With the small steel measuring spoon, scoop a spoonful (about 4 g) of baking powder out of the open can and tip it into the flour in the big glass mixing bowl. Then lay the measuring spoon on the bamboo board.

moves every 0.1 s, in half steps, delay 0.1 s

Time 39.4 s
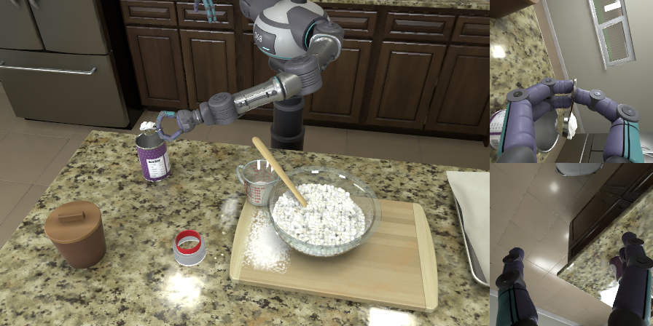C540 R466627573500600500556500417083t500450596i508549597m492549597e476588627 L441656467404522481472413541000t500506584i508497585m492497585e533637497

hold
L500500503497500500500
L495496509488500491500
L488494517478500484500
L484492525470500481500i500513489
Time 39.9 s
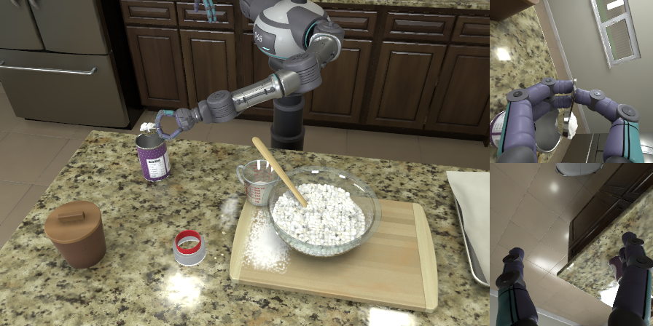C540 R466627573500600500556500417083t500450596i508549597m492549597e476588627 L440656469406525478467419549000t500506584i508497585m492497585e531633498

L481490528463500475500
L479490529462500474500
L479490529462500474500
L481490530461500472500
L482490529461500472500
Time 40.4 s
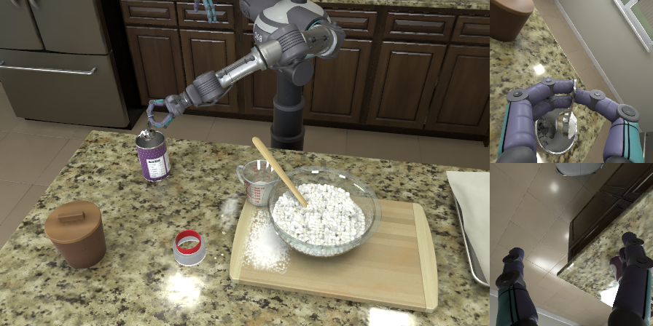C540 R466627573500600500556500417083t500450596i508549597m492549597e476588627 L435654477414538467451452573000t500506584i508497585m492497585e520618510

L481490528462500474500
L481490528462500474500
L481490528462498474500
L481492528462498474500
L482490526464500477500
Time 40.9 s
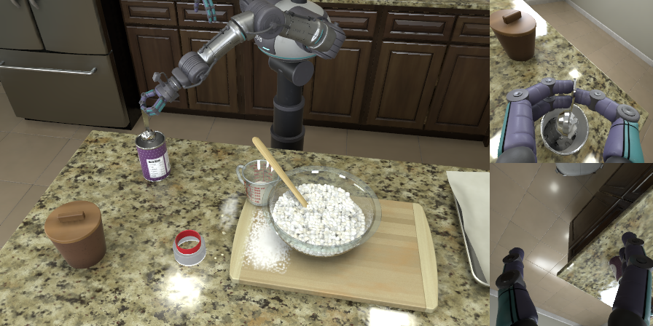C540 R466627573500600500556500417083t500450596i508549597m492549597e476588627 L429651485424543451444495583000t500506584i508497585m492497585e507613532

L484492522468502479500
L488494520474500482500e479520542
L489496516482500486500e492510519
L493496511484500489500e496504508
L496496508487500493500e497502502
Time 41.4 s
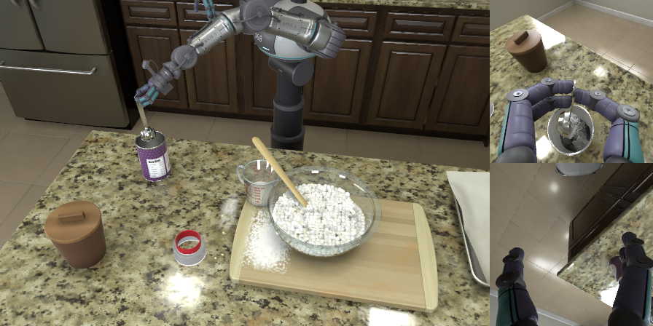C540 R466627573500600500556500417083t500450596i508549597m492549597e476588627 L426649489430542442446522581000t500506584i508497585m492497585e502617542

L496496505492500496500e500502500
hold
hold
hold
hold
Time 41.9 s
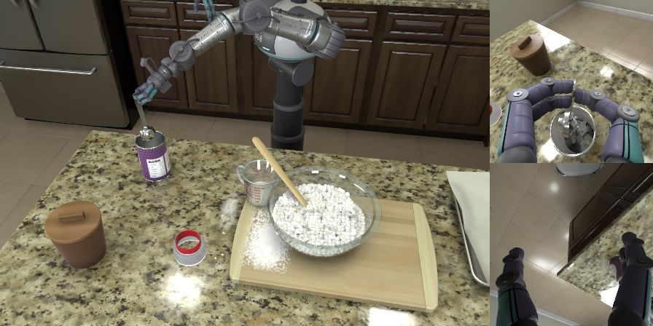C540 R466627573500600500556500417083t500450596i508549597m492549597e476588627 L425649490431542441446525580000t500506584i508497585m492497585e502617542

hold
hold
L503500500
hold
hold
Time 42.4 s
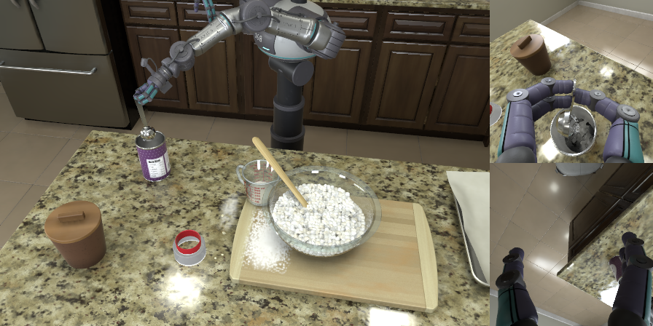C540 R466627573500600500556500417083t500450596i508549597m492549597e476588627 L426649490431542441446525580000t500506584i508497585m492497585e502617542

hold
hold
hold
L507502492511500507500
L512504483525500516500i500513488m500514488
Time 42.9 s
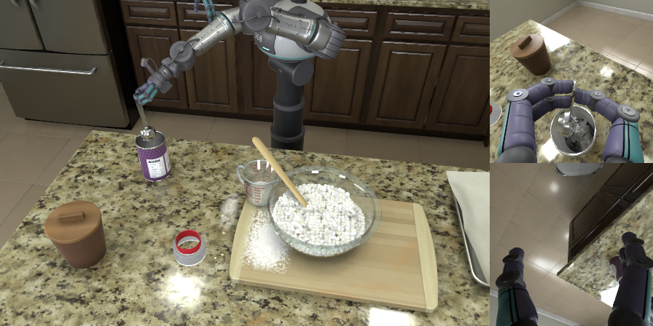C540 R466627573500600500556500417083t500450596i508549597m492549597e476588627 L426649489430542442446522581000t500506584i508497585m492497585e502617541

L518506474537498525500
L521508468543498530500
L523510467545500531500
L522510470545500531500
L522510470546500530500
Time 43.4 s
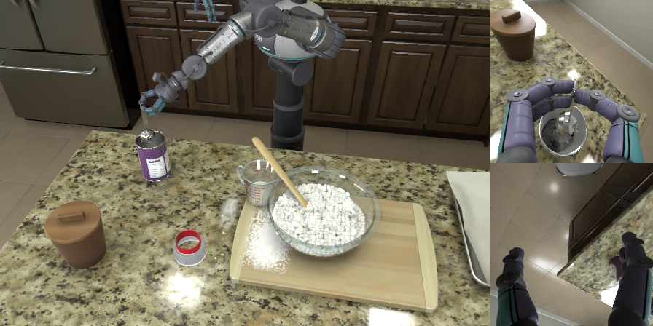C540 R466627573500600500556500417083t500450596i508549597m492549597e476588627 L431652481419542458446474580000t500506584i508497585m492497585e510613525

L521512468546502530500e553520418
L521512468546502530500e553538418
L521510471545500531500e560554420
L520508474539500528500e556564431
L517506476536500523500e549574446
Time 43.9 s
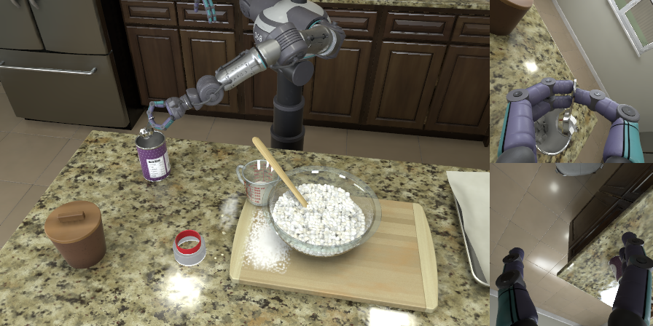C540 R466627573500600500556500417083t500450596i508549597m492549597e476588627 L437655474408531475460430559000t500506584i508497585m492497585e525624503

L516504478533500523500e540580464
L514502482526500520500e530574474
L510500484521500517500
L505498491
hold
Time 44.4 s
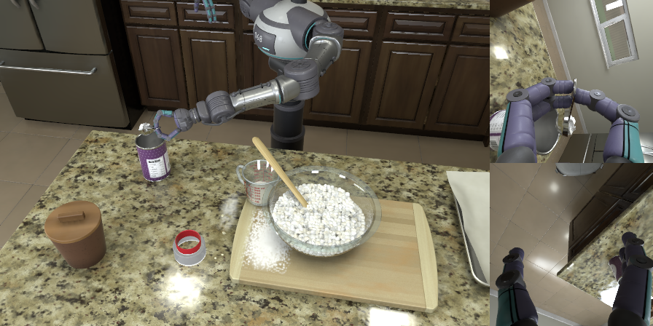C540 R466627573500600500556500417083t500450596i508549597m492549597e476588627 L440657468404522480472414542000t500506584i508497585m492497585e532641497

L500496503501500502500
hold
hold
hold
hold
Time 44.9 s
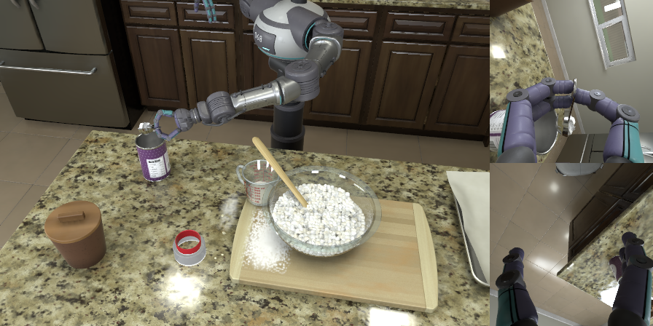C540 R466627573500600500556500417083t500450596i508549597m492549597e476588627 L440656469404521480472413541000t500506584i508497585m492497585e533641497

L500498503
hold
L498498501
hold
hold
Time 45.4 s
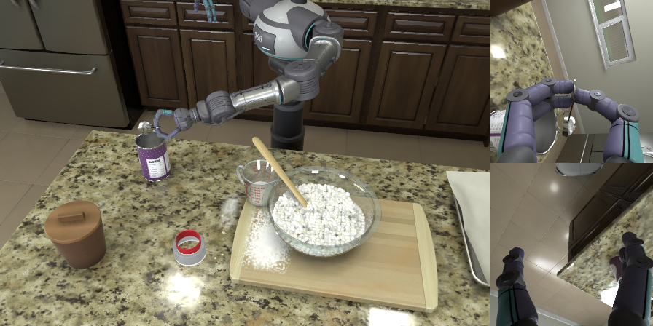C540 R466627573500600500556500417083t500450596i508549597m492549597e476588627 L440656469404521480472413541000t500506584i508497585m492497585e532641497

L515480496
L533460490503500500500
L560454479
L581458470504498502500
L591460467505498504500
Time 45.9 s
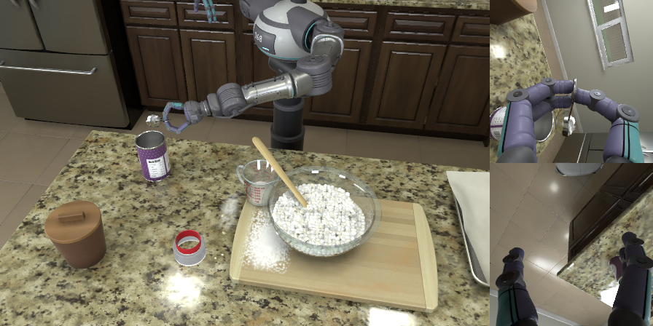C540 R466627573500600500556500417083t500450596i508549597m492549597e476588627 L452647464404521480473412539000t500506584i508497585m492497585e544635494

L593460466504498502500
L594466465503496500500e578506495
L596472463502494499500
L598482459500488497500
L596488458499484496500
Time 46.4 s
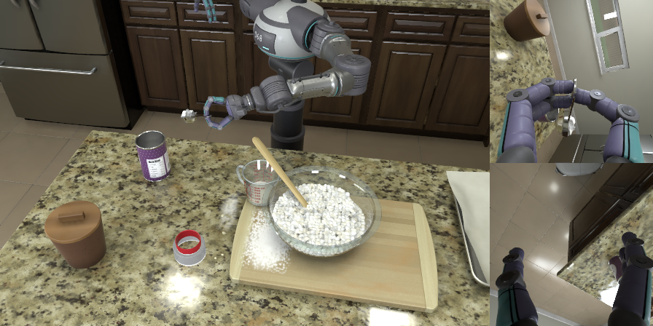C540 R466627573500600500556500417083t500450596i508549597m492549597e476587627 L478639454406522475470411536000t500506584i508497585m492497585e566635493

L594494457498484491500
L592498456498482491500
L594504455498478491500
L594506455497478490500
L594508455496478488500
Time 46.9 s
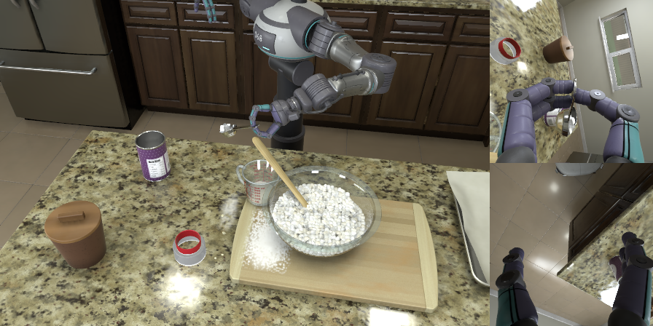C540 R466627573500600500556500417083t500450596i508549597m492549597e476588627 L505639441414529458457415531000t500506584i508497585m492497585e581637498

L593512453497476487500
L593514453497474487500
L591514454497474487500
L591516454499474486500
L590516453502474486500
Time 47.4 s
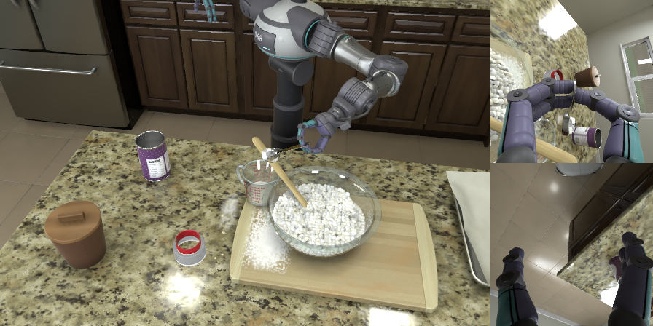C540 R466627573500600500556500417083t500450596i508549597m492549597e476588627 L531644428431538438440423520000t500506584i508497585m492497585e588641501

L590518453502474486500
L587518455500476487500
L569514464501480489500
L549510475501486492500t500486487m500513489
L525504486499492496500
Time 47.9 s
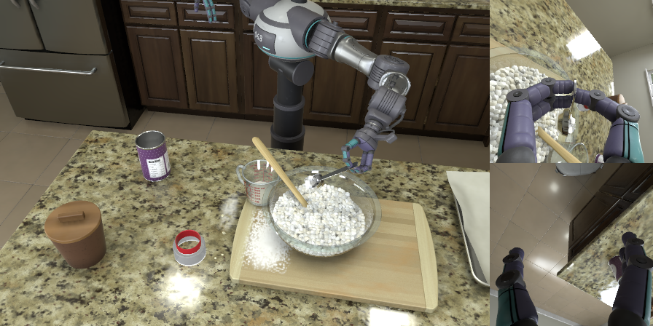C540 R466627573500600500556500417083t500450596i508549597m492549597e476588627 L552648417449545426429430506000t500506584i508497585m492497585e587640501

hold
hold
hold
L487496503497502487500
L474492505493504472500
L463490508491504459500
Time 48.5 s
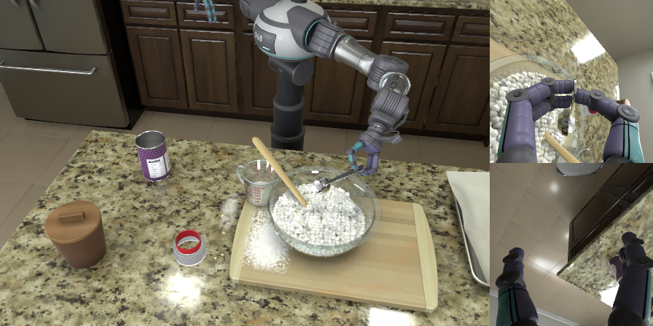C540 R466627573500600500556500417083t500450596i508549597m492549597e476588627 L551648417453548425424436507000t500506584i508497585m492497585e586639500

L456488509488506449500
L451490508487506444500
L451492508489506443500
L452496510489506443500
L452500510489506443500
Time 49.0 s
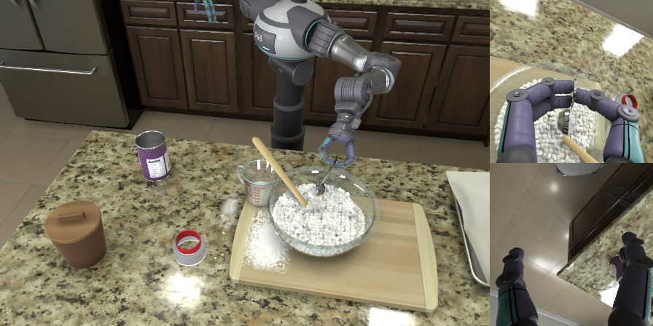C540 R466627573500600500556500417083t500450596i508549597m492549597e476588627 L538646419476557422403482517000t500506584i508497585m492497585e578635497

L452506510490508445500e456492486
L453510511490508445500
L453512511490506445500
L453514511491506443500
L453520511491506443500
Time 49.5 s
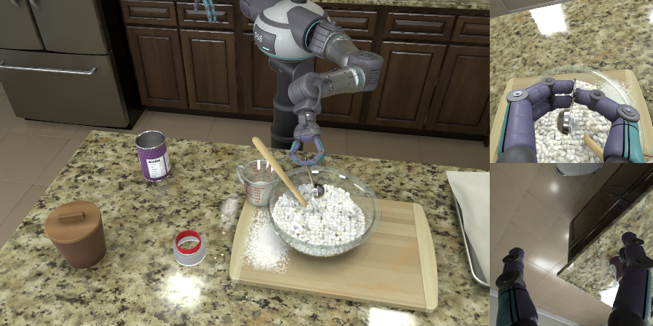C540 R466627573500600500556500417083t500450596i508549597m492549597e476588627 L526648421502555416409536522000t500506584i508497585m492497585e565632493

L455522510491508443500
L455526510491508443500
L457526510491506446500
L466520509492504458500
L478514507496504472500
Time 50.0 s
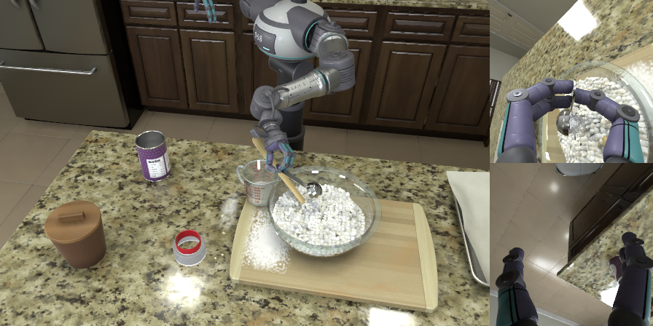C540 R466627573500600500556500417083t500450596i508549597m492549597e476588627 L514654424522541411442578522000t500506584i508497585m492497585e549633493

L490508503499502486500
hold
hold
hold
hold
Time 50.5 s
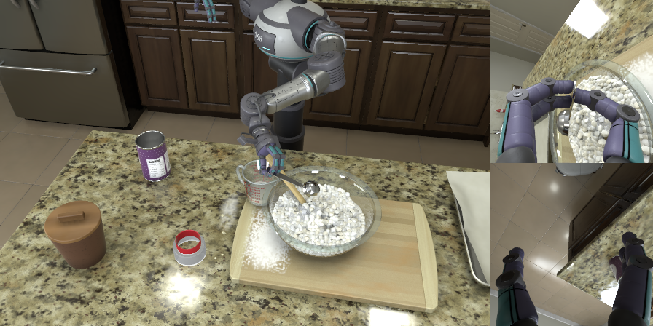C540 R466627573500600500556500417083t500450596i508549597m492549597e476588627 L511656425525538411450584521000t500506584i508497585m492497585e547633494

hold
hold
hold
hold
hold
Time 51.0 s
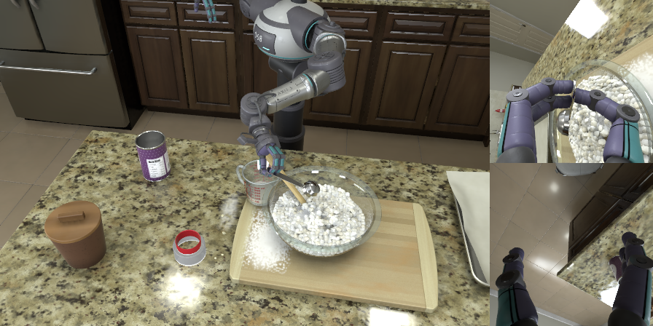C540 R466627573500600500556500417083t500450596i508549597m492549597e476588627 L511656425525538411450584521000t500506584i508497585m492497585e547633494

hold
hold
hold
hold
hold
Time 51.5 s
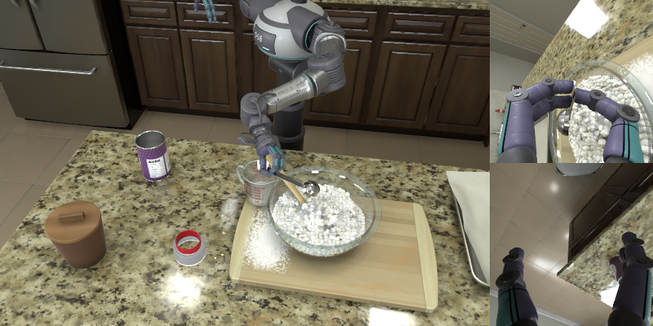C540 R466627573500600500556500417083t500450596i508549597m492549597e476588627 L512656425525538411450584521000t500506584i508497585m492497585e547633494

hold
hold
hold
hold
hold
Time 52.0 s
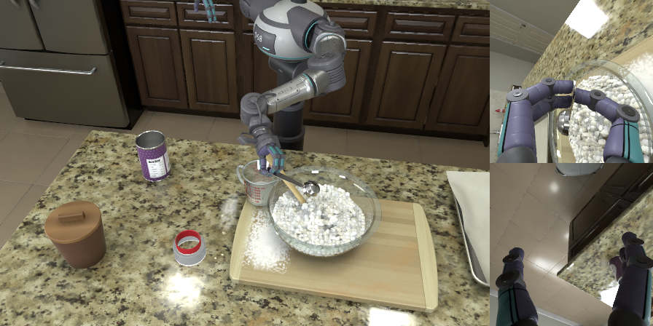C540 R466627573500600500556500417083t500450596i508549597m492549597e476588627 L512656425525538411450584521000t500506584i508497585m492497585e547633494

hold
hold
hold
hold
hold
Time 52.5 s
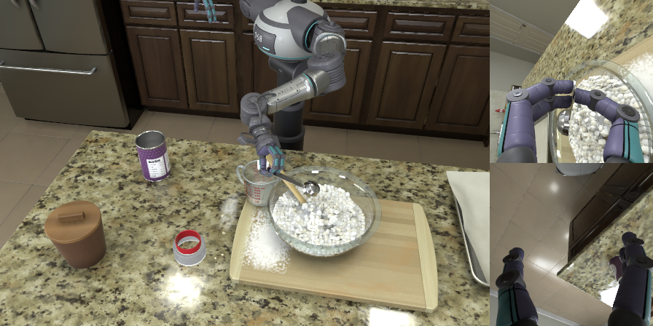C540 R466627573500600500556500417083t500450596i508549597m492549597e476588627 L511656425525538411450584521000t500506584i508497585m492497585e547633494

hold
hold
hold
hold
hold
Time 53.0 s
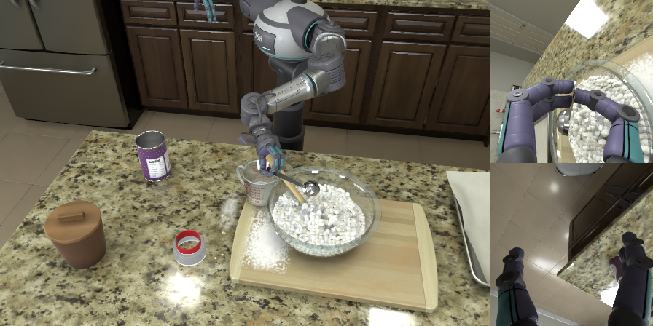C540 R466627573500600500556500417083t500450596i508549597m492549597e476588627 L511656425525538411450584521000t500506584i508497585m492497585e547633494

hold
hold
hold
hold
hold
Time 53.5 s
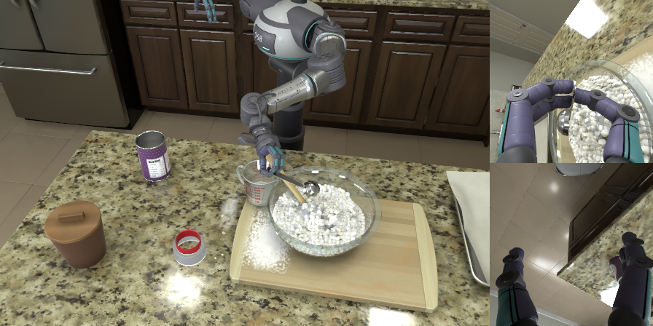C540 R466627573500600500556500417083t500450596i508549597m492549597e476588627 L511656425525538411450584521000t500506584i508497585m492497585e547633494

hold
hold
hold
Lt500485486m500513490
hold
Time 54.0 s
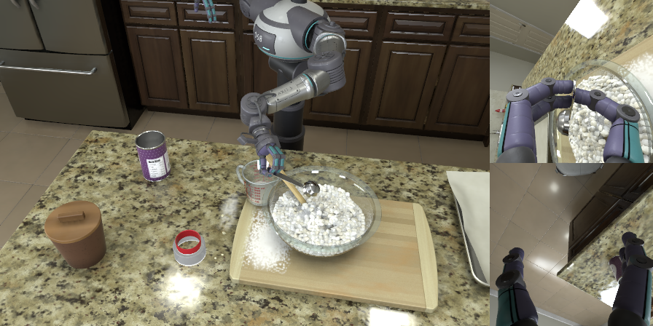C540 R466627573500600500556500417083t500450596i508549597m492549597e476588627 L511656425525538411450584521000t500506584i508497585m492497585e547633494

hold
hold
hold
hold
hold
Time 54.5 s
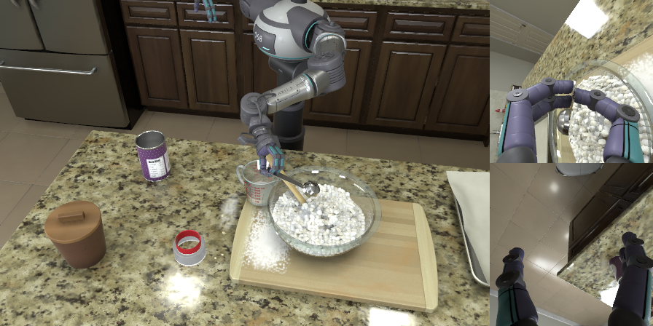C540 R466627573500600500556500417083t500450596i508549597m492549597e476588627 L511656425525538411450584521000t500506584i508497585m492497585e547633494

hold
hold
hold
hold
hold
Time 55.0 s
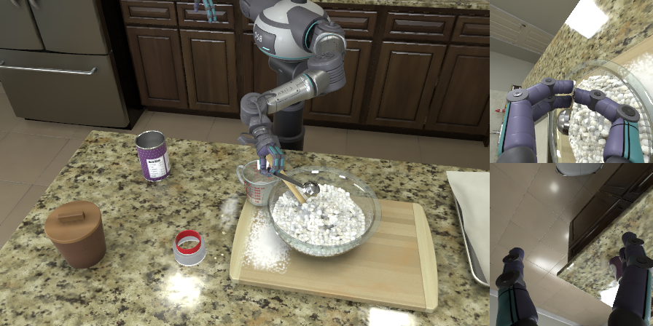C540 R466627573500600500556500417083t500450596i508549597m492549597e476588627 L511656425525538411450584521000t500506584i508497585m492497585e547633494

hold
hold
hold
hold
hold
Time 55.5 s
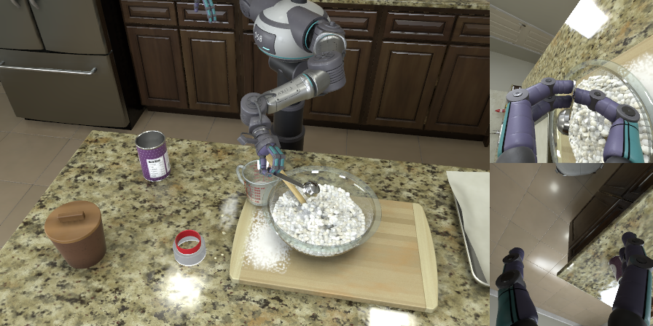C540 R466627573500600500556500417083t500450596i508549597m492549597e476588627 L511656425525538411450584521000t500506584i508497585m492497585e547633494

hold
hold
hold
hold
hold
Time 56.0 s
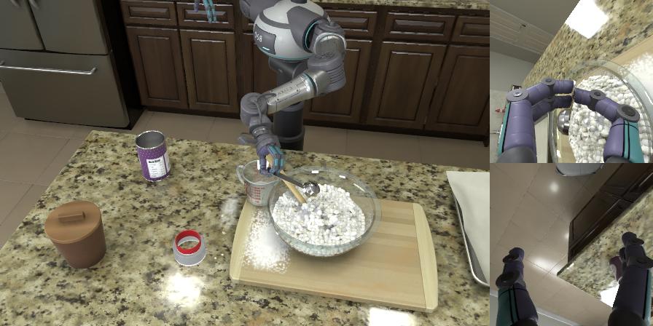C540 R466627573500600500556500417083t500450596i508549597m492549597e476588627 L511656425525538411450584521000t500506584i508497585m492497585e547633494

hold
hold
hold
hold
hold
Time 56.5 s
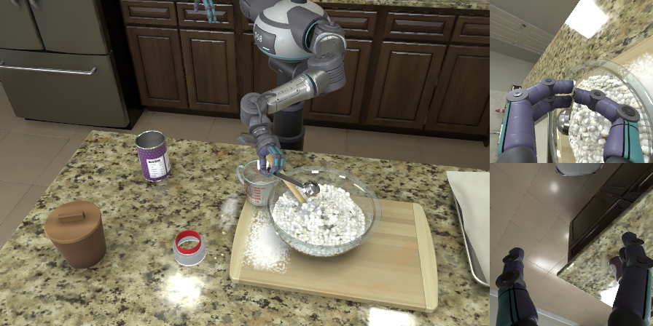C540 R466627573500600500556500417083t500450596i508549597m492549597e476588627 L511656425525538411450584521000t500506584i508497585m492497585e547633494

hold
hold
hold
hold
hold
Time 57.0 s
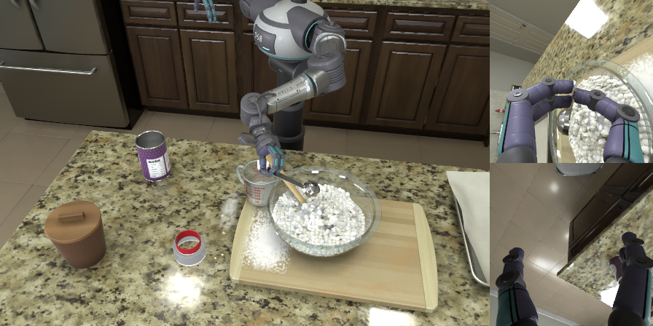C540 R466627573500600500556500417083t500450596i508549597m492549597e476588627 L511656425525538411450584521000t500506584i508497585m492497585e547633494

hold
hold
hold
hold
hold
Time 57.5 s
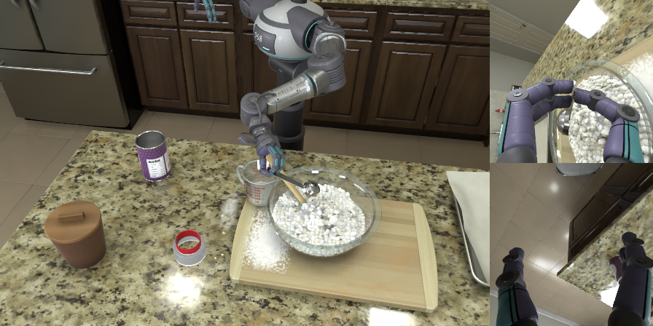C540 R466627573500600500556500417083t500450596i508549597m492549597e476588627 L511656425525538411450584521000t500506584i508497585m492497585e547633494

hold
hold
hold
hold
hold
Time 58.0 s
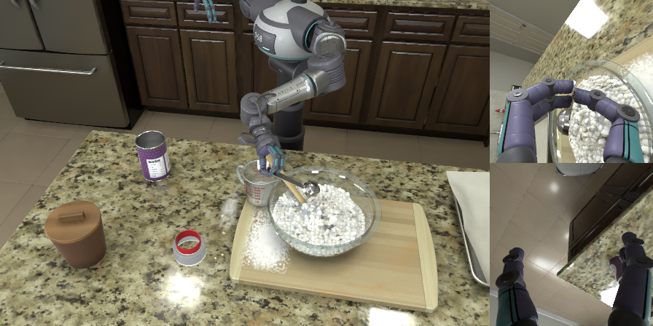C540 R466627573500600500556500417083t500450596i508549597m492549597e476588627 L511656425525538411450584521000t500506584i508497585m492497585e547633494

hold
hold
hold
hold
hold
